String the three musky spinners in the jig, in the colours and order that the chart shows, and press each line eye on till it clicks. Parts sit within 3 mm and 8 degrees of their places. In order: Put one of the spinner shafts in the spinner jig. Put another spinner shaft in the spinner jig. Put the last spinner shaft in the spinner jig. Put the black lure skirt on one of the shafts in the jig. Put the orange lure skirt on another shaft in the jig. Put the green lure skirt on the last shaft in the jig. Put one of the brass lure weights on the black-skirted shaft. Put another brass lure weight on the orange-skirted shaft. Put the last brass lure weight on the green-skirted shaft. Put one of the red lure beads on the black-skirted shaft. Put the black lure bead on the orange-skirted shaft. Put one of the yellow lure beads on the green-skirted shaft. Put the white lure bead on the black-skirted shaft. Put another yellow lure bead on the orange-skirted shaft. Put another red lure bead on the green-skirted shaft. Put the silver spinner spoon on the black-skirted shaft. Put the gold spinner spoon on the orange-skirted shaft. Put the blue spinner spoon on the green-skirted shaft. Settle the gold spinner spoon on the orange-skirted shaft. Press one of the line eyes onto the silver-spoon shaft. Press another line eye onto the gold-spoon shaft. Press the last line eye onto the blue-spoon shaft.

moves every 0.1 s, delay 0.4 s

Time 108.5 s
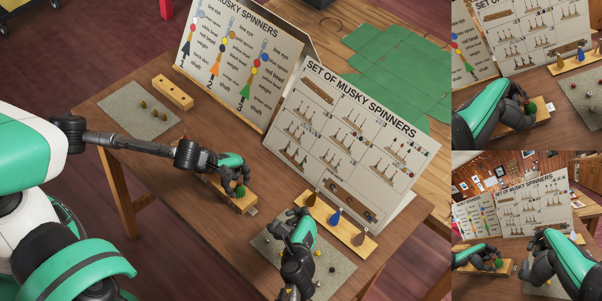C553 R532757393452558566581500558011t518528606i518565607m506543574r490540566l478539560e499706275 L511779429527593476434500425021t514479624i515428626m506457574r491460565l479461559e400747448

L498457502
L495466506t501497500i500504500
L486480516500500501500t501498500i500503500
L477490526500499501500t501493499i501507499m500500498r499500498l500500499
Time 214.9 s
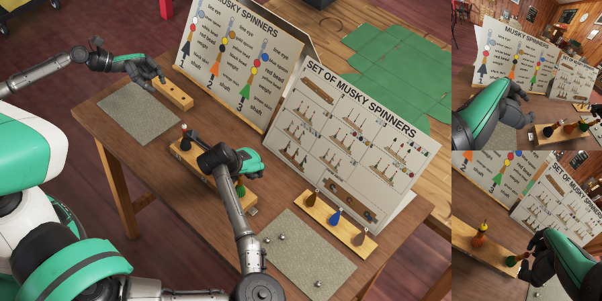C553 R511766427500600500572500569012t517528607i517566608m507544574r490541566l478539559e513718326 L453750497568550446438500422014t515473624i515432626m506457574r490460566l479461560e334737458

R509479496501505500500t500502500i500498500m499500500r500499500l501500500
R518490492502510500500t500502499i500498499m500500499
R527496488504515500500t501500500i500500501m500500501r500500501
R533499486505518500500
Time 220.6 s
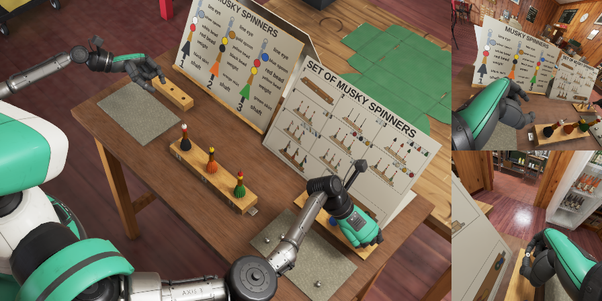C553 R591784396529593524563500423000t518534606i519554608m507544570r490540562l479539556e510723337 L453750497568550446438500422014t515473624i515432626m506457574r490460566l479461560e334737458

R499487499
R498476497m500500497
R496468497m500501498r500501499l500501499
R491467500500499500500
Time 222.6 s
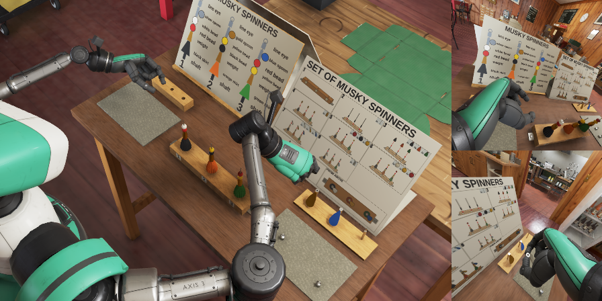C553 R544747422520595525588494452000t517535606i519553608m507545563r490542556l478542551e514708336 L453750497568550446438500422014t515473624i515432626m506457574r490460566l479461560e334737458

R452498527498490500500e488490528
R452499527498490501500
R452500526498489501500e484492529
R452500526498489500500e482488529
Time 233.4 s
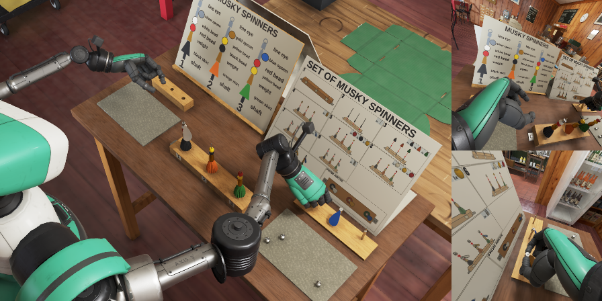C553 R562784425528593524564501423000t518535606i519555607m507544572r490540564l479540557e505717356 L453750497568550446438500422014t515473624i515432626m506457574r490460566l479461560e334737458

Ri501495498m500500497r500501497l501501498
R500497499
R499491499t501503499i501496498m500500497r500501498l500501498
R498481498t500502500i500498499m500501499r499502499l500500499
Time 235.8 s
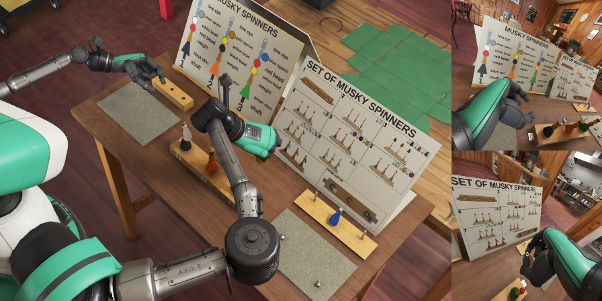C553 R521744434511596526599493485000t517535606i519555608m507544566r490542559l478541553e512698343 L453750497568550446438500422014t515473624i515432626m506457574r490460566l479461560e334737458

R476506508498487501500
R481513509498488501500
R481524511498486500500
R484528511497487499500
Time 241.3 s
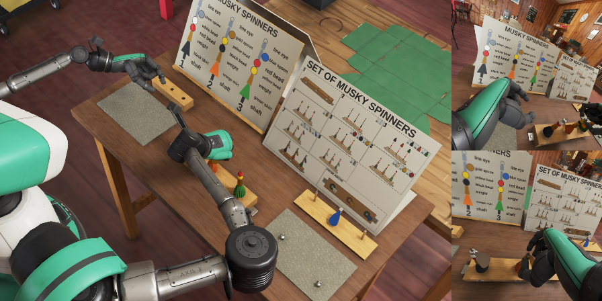C553 R492764448485593534591500542009t517529606i518564607m506544574r490540566l479539560e511708344 L453750497568550446438500422014t515473624i515432626m506457574r490460566l479461560e334737458

Ri501495500
Rt500502500
Rt500500499i500499499
Rt500503497i500498498m500500497r500501498l500500498
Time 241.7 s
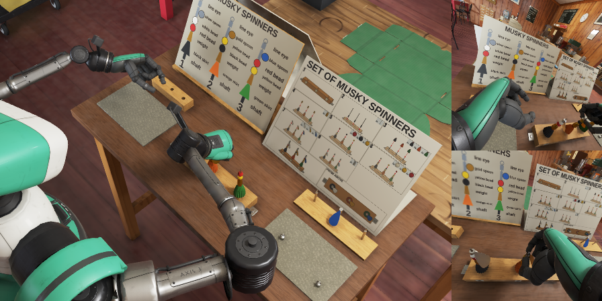C553 R492764448485593534591500542003t518534607i518560608m506544574r490540566l479539560e511708344 L453750497568550446438500422014t515473624i515432626m506457574r490460566l479461560e334737458

Rr500500497
Rt501505498i501496499m500500497l501500497
Rm500500497r500500497
Rm500500497r500500497l501501497
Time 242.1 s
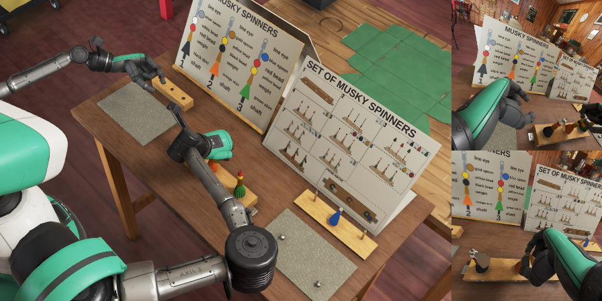C553 R492764448485593534591500542001t518534607i519557608m506544574r490540566l479539560e511708344 L453750497568550446438500422014t515473624i515432626m506457574r490460566l479461560e334737458

Ri500496498m500500497
Rt500504499m500500497r500500497l500500498
Rm500500497l500500498
R500500500500501500500
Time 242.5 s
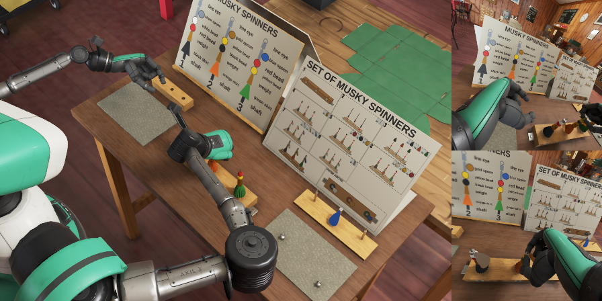C553 R492764448485593534591500542000t518535605i519556608m506544570r490540563l479539557e511708344 L453750497568550446438500422014t515473624i515432626m506457574r490460566l479461560e334737458

R500500500500503500500i501496498m500500497r500501498l500501498
R499500500500506500500
R499500500500506500500
R499500500500504500500m500501499r499501499l500501499
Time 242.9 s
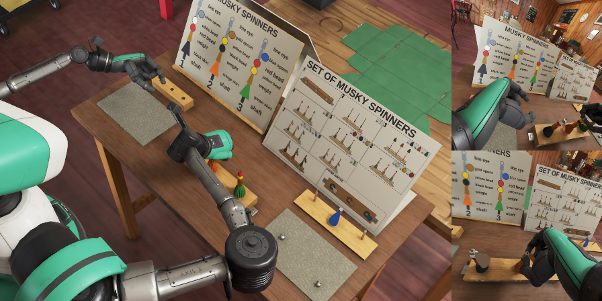C553 R492764448485593534591500542000t518536606i519556607m506544567r490540559l479539554e511708344 L453750497568550446438500422014t515473624i515432626m506457574r490460566l479461560e334737458

R500500500500503500500t500502499i500498499r500500499
Rt501500500i499500500m500500501r500500501l500500501
Rt500499500i500501500m500499501r500499501l500499501
Rt500498500i500502500r500500501
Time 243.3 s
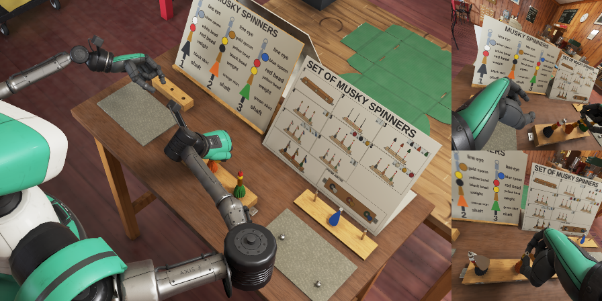C553 R492764448487593535593500536000t518536606i519555607m506544564r491541558l479540552e511708345 L453750497568550446438500422014t515473624i515432626m506457574r490460566l479461560e334737458

Rt500497501i500502500
Rt500496502i500503500
Rt500496501i499506500m500500504r500500502l501500502
Rt500498499m500500506r500498503l501499504
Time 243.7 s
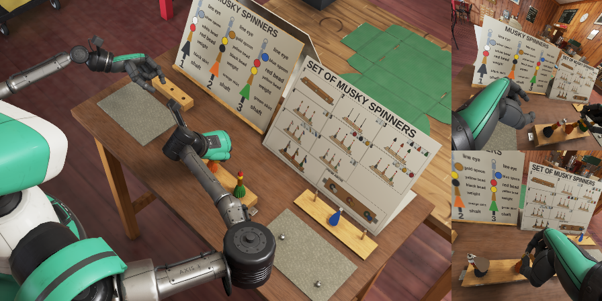C553 R492764448488593535594500533000t518535606i519556608m506544564r490541558l478540553e511708346 L453750497568550446438500422014t515473624i515432626m506457574r490460566l479461560e334737458

Ri499504500m500500506r500499506l500499503
Rm500500506
Rl500500502
Rr500500502
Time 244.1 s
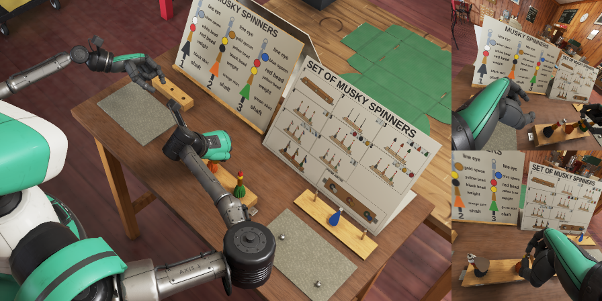C553 R492764448488593535594500533006t518531608i519560608m506544565r490541558l478540553e511708346 L453750497568550446438500422014t515473624i515432626m506457574r490460566l479461560e334737458

hold
Rm500500501r500500502l500500502
hold
R500496500
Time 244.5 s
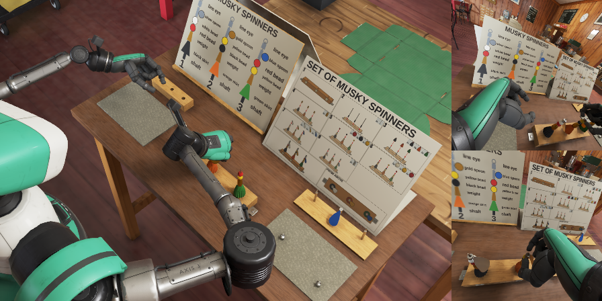C553 R492764448488593535594500533008t518530606i518564608m506543573r490540564l478539556e511708346 L453750497568550446438500422014t515473624i515432626m506457574r490460566l479461560e334737458

R500488500
R502480499
R505475497
R508478496500501500500
R510486495500505501500
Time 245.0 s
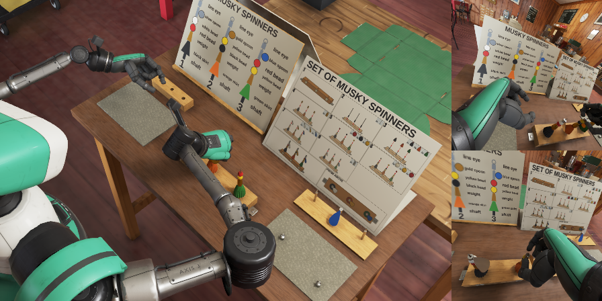C553 R492763448488593535594500533008t518530606i518564608m506543574r490540566l478539559e511708346 L453750497568550446438500422014t515473624i515432626m506457574r490460566l479461560e334737458

R518495491500509500500
R530499486500513500500
R540500481500516500500
R545500478500518500500
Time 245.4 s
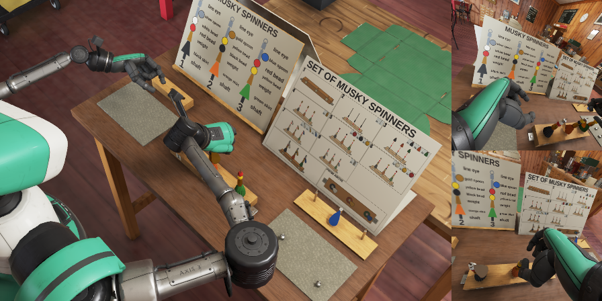C553 R494754447488593536595500532008t518530606i518564608m506543574r490540566l478539559e511704344 L453750497568550446438500422014t515473624i515432626m506457574r490460566l479461560e334737458

R546500477500519500500
R547500477500519500500
R546500478500520500500
R544501479500520500500
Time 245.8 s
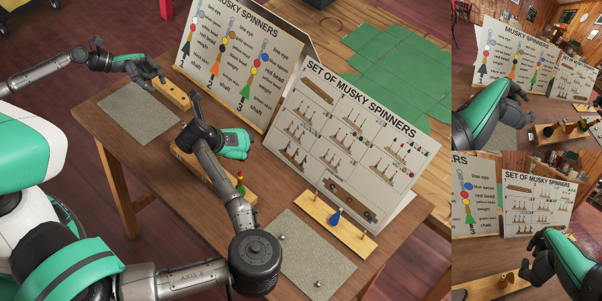C553 R507753441495593537599500513008t518530606i518564608m506543574r490540566l478539559e513704340 L453750497568550446438500422014t515473624i515432626m506457574r490460566l479461560e334737458

R541503481500518500500
R540506481499517500500
R541509481499517500500
R544512479500518500500
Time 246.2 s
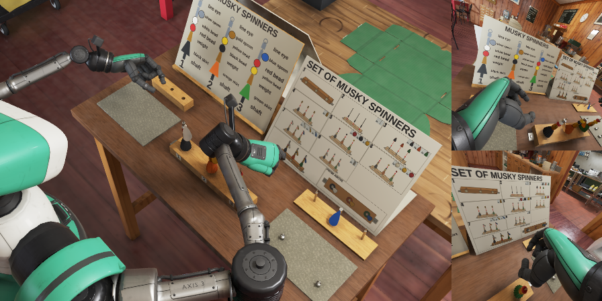C553 R526754431505592538599500486008t518530606i518564608m506543574r490540566l478539559e514704333 L453750497568550446438500422014t515473624i515432626m506457574r490460566l479461560e334737458

R545515479500519499500
R543517480500519499500
R537517483500518500500
R530516486500516500500
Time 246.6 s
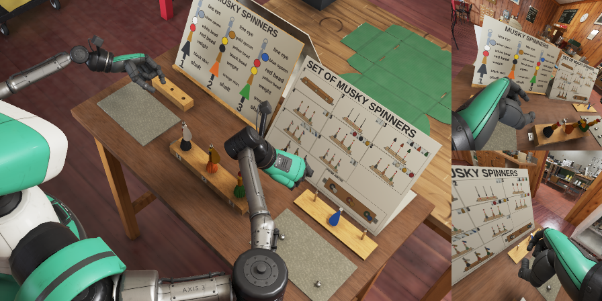C553 R544757423514593535592501462008t518530606i518564608m506543574r490540566l478539559e514705331 L453750497568550446438500422014t515473624i515432626m506457574r490460566l479461560e334737458

R527518487500514500500
R529523487500514499500
R527525487500513499500
R520521490500510500500
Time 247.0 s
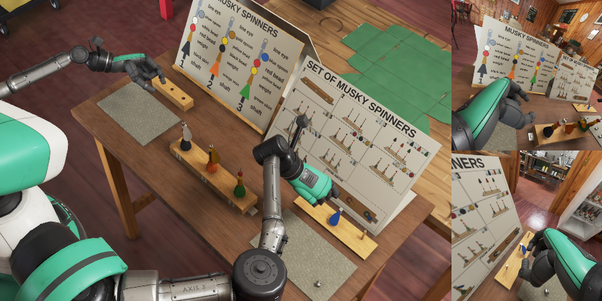C553 R561764415522593530579501439008t518530606i518564608m506543574r490540566l478539559e514708332 L453750497568550446438500422014t515473624i515432626m506457574r490460566l479461560e334737458

R511513494500506500500
hold
hold
hold
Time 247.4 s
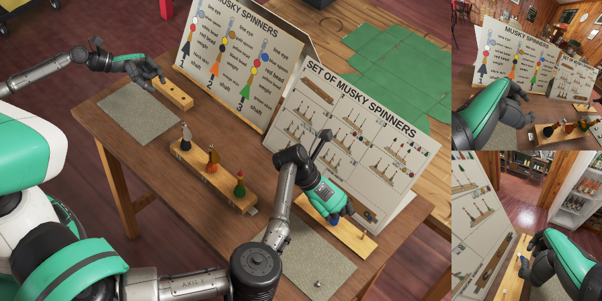C553 R572773409528593525566500425008t518530606i518564608m506543574r490540566l478539559e513712337 L453750497568550446438500422014t515473624i515432626m506457574r490460566l479461560e334737458

hold
R502505501
R504511503
R505518504
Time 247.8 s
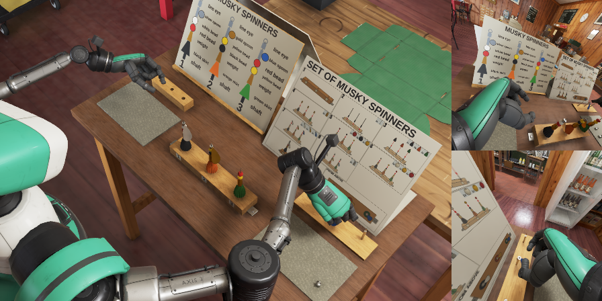C553 R574775408529593524564500423008t518530606i518564608m506543574r490540566l478539559e512713339 L453750497568550446438500422014t515473624i515432626m506457574r490460566l479461560e334737458

R505519505
R504516504
R503510502
R501504501
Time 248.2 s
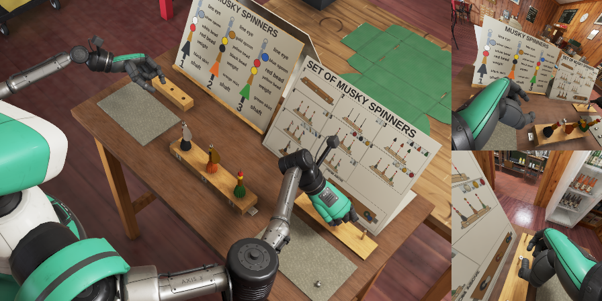C553 R575778409529593524564500423008t518530606i518564608m506543574r490540566l478539559e511714341 L453750497568550446438500422014t515473624i515432626m506457574r490460566l479461560e334737458

hold
hold
Rt500505500i501495500
hold
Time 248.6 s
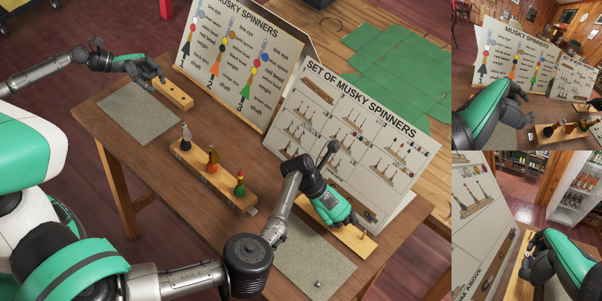C553 R576784410529593524564500423008t518530606i518564608m506543574r490540566l478539559e510717345 L453750497568550446438500422014t515473624i515432626m506457574r490460566l479461560e334737458

Ri501495500
Ri500495500
Rt500496500i500495500
Rt500496500i500495500
Rt500498500i500499500
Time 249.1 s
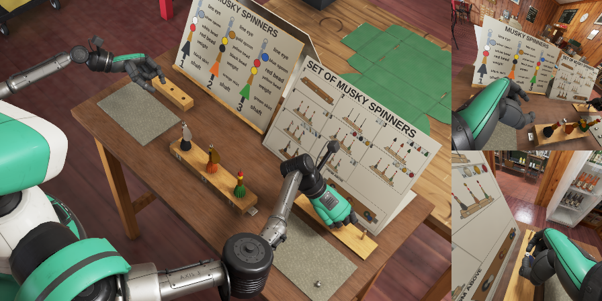C553 R576784410529593524564500423002t518534606i518560608m506543574r490540566l478539559e509717345 L453750497568550446438500422014t515473624i515432626m506457574r490460566l479461560e334737458

Rt500503499i500498498m500500499r500501499
R500500500t501506498i501497497m500500497r500500497l501500497
Ri501496498
Rt500504499m500500497r500500497
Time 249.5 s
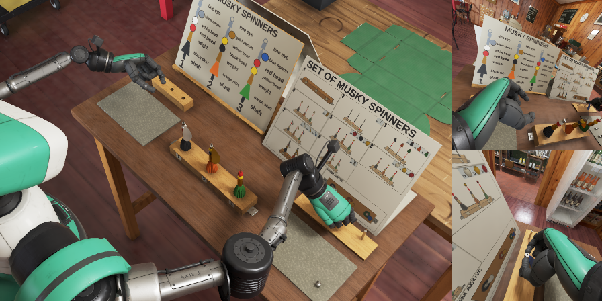C553 R576784410529593524564500423003t518531606i519555608m506543574r490540566l478539559e509717345 L453750497568550446438500422014t515473624i515432626m506457574r490460566l479461560e334737458

Rt500504499m500500497r500500497l501501497
Ri501496498m500500497
Rt500503499i500497499m500500497r500500497
Rt500502499i500498499m500500497l500501498
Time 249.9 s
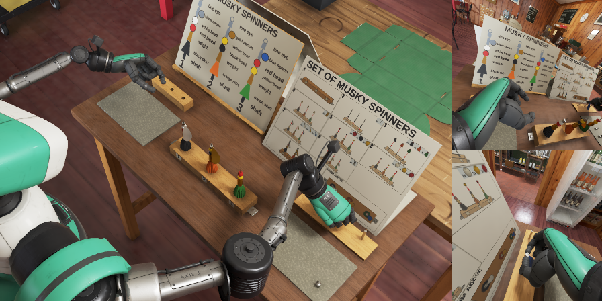C553 R576784410529593524564500423000t518534605i519554607m506543571r491540564l479539557e509717345 L453750497568550446438500422014t515473624i515432626m506457574r490460566l479461560e334737458

R500496500m500501498r499501499l499501499
R499491499m500501500r499502499
R498481498m500500501r499501500l500500501
R497472497
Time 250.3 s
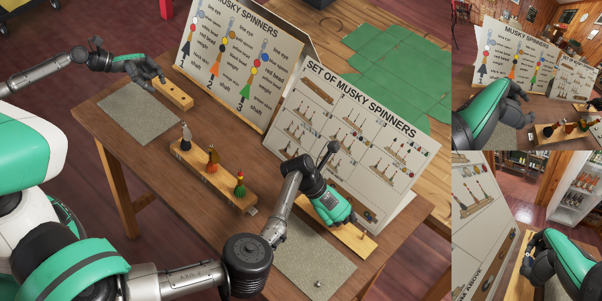C553 R576784410529593524564500423000t518535606i519554608m507543568r491540561l479540554e509717345 L453750497568550446438500422014t515473624i515432626m506457574r490460566l479461560e334737458

R494468497
R490472499
R487479501499496500500
R486487502498490500500i501497498
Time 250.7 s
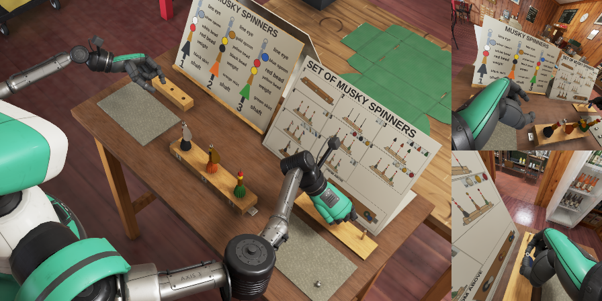C553 R576779410529593524564500423000t518535606i519555608m507544567r490541560l478541554e510716343 L453750497568550446438500422014t515473624i515432626m506457574r490460566l479461560e334737458

R483490503497485500500
R477491505497483500500m500500499
R473490507497482499500i500498499
R471489507497481499500m500501500
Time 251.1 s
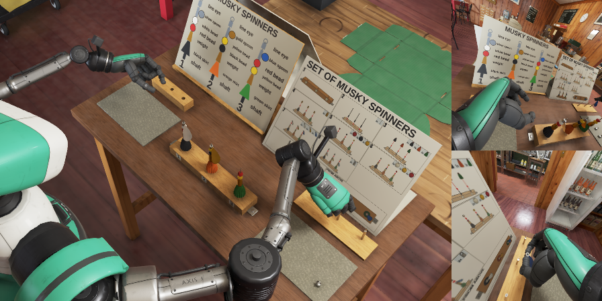C553 R572768410528593524567499426000t518535606i519555608m507544567r490541560l478541554e512711339 L453750497568550446438500422014t515473624i515432626m506457574r490460566l479461560e334737458

R471488507497481500500m500500501
R471489507497481500500
R471490507497481500500
R472490507497481500500
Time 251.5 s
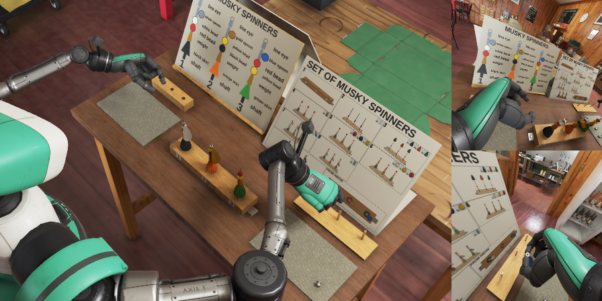C553 R562765412523594527583496444000t518535606i519555607m507544567r490541560l478541554e514708332 L453750497568550446438500422014t515473624i515432626m506457574r490460566l479461560e335737458

R472491507497481500500
R474492506497481500500
R476493506497481500500
R479494506497482500500
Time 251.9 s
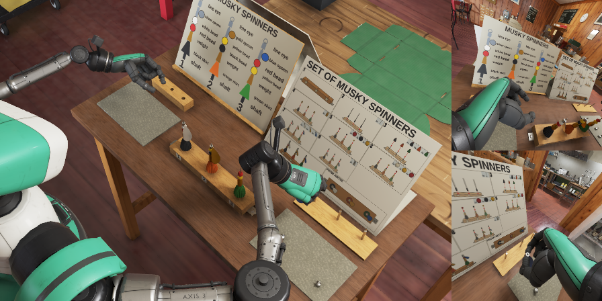C553 R550760415516595528595494468000t518535606i519555608m507544567r490541560l478541554e515706326 L453750497568550446438500422014t515473624i515432626m506457574r490460566l479461560e335737458

R477495506497482500500
R471496507497482499500
R466496508497482499500
R463497509497482500500
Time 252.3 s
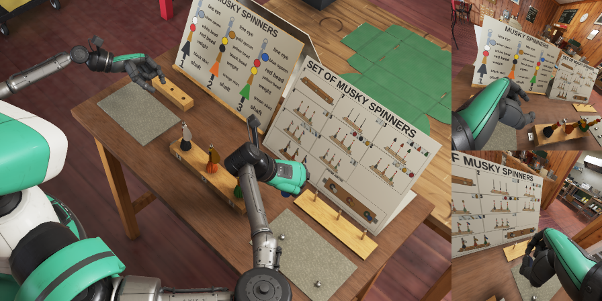C553 R539757418509596527600492495000t518535606i519555608m507544567r490541560l478541554e515704322 L453750497568550446438500422014t515473624i515432626m506457574r490460566l479461560e335737458

R465499509497482500500
R467501509497482500500e500496504
R473502507498484500500
R482501505498489500500
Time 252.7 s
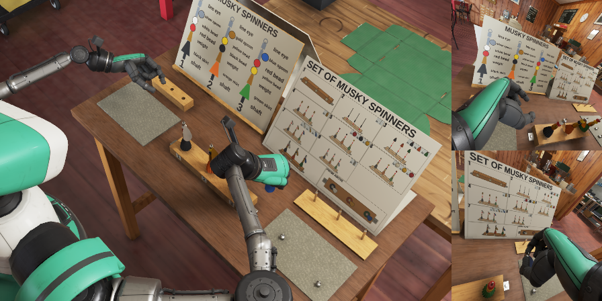C553 R527756421503597524597492521000t518535606i519555608m507544567r490541560l478541554e515703320 L453750497568550446438500422014t515473624i515432626m506457574r490460566l479461560e334737458

R490500502499494500500
R496500501500497500500
R499500500
hold
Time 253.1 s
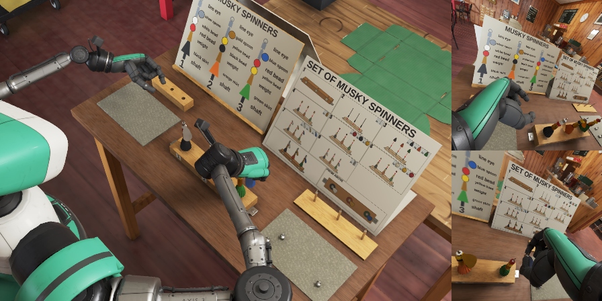C553 R514756425498598520590493543000t518535606i519555608m507544567r490541560l478541554e515701321 L453750497568550446438500422014t515473624i515432626m506457574r490460566l479461560e334737458

hold
R500500501500499500500
R499500503500496500500
R498501504500494500500
R497501505500493500500
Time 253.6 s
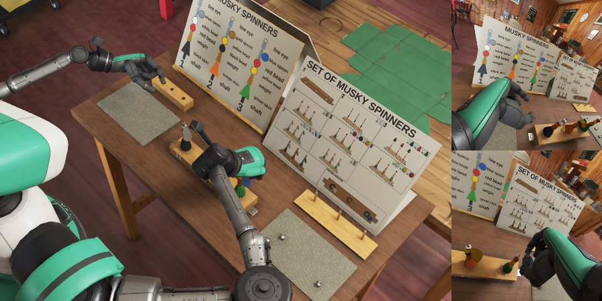C553 R512756425497598520588493547000t518535606i519555608m507544567r490541560l478541554e515701322 L453750497568550446438500422014t515473624i515432626m506457574r490460566l479461560e334737458

R497502504500494500500
R498503503500495500500
R499504502500497500500
R500505501
